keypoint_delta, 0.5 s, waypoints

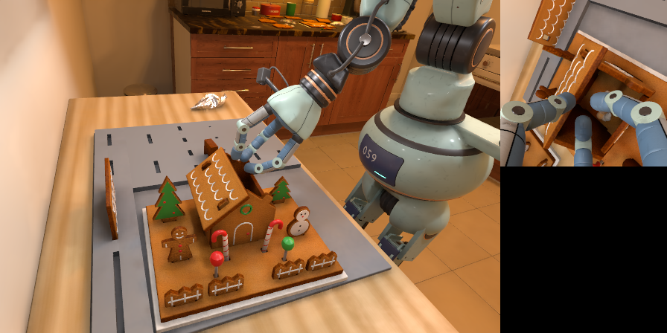R 21 284 458, -63 77 -13, 73 64 25, 18, tips 0 -18 147, 15 8 146, -15 8 146. Base. Camera 447, 5 55 83, 100 -10 0

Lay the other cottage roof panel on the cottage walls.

R483434500485491506525517496t500489500i510506500m490506500 B500500500
